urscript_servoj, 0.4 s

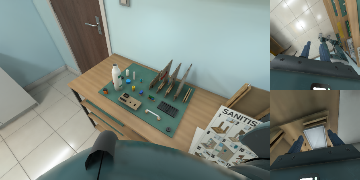R joints 41 96 -97 72 134 -40 -91, 210 -654 60, 11 11 -99, -67 74 1, 83. L joints 144 82 -117 125 111 -108 44, 308 350 415, 0 0 -100, 0 -100 0, 31. Torso joints 488. Base. Head -12 48. Camera 106 -16 634, 65 -14 -74, -21 -98 0
servoj([0.7091, 1.6705, -1.6935, 1.2645, 2.3312, -0.6903, -1.5796]) # right
rq_move(62) # right
servoj([2.5109, 1.4380, -2.0391, 2.1818, 1.9371, -1.8841, 0.7733]) # left
rq_move(184) # left
set_torso([0.488])
set_base([0.000, 0.000, 0.0000])
set_head([-0.2086, 0.8394])

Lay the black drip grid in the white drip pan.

servoj([0.7183, 1.7247, -1.6507, 1.3131, 2.2791, -0.7305, -1.5375]) # right
set_base([0.000, 0.000, 0.0001])
